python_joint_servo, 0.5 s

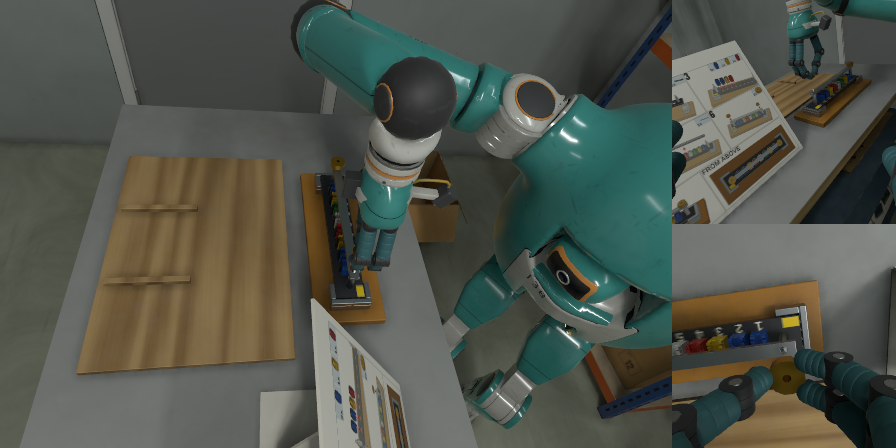R joints 101 85 -44 122 -69 106 -160, 406 -252 991, 0 0 -100, 69 73 0, 14, tips 0 -16 145, 12 15 146, -12 16 146. L joints 47 50 23 124 -63 77 -132, 420 159 1069, 15 -97 -20, -96 -9 -28, 126, tips 0 75 145, 12 -74 147, -12 -74 147. Torso joints 378. Base. Camera 709 -100 1439, -52 -35 -78, -69 70 15
right.servo_j([1.764, 1.490, -0.765, 2.136, -1.210, 1.850, -2.799])
right.gripper.move(0.014)
right.move_thumb(0.000, -0.016, 0.145)
right.move_index(0.012, 0.015, 0.146)
right.move_middle(-0.012, 0.016, 0.146)
left.servo_j([0.826, 0.875, 0.394, 2.156, -1.105, 1.348, -2.304])
left.gripper.move(0.126)
left.move_thumb(0.000, 0.075, 0.145)
left.move_index(0.012, -0.074, 0.147)
left.move_middle(-0.012, -0.074, 0.147)
torso.move(0.378)
base.move(0.000, 0.000, 0.000)

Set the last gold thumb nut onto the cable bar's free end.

right.servo_j([1.734, 1.496, -0.768, 2.163, -1.233, 1.823, -2.799])
right.gripper.move(0.000)
right.move_thumb(0.000, -0.006, 0.141)
right.move_index(0.012, 0.007, 0.144)
right.move_middle(-0.012, 0.007, 0.143)
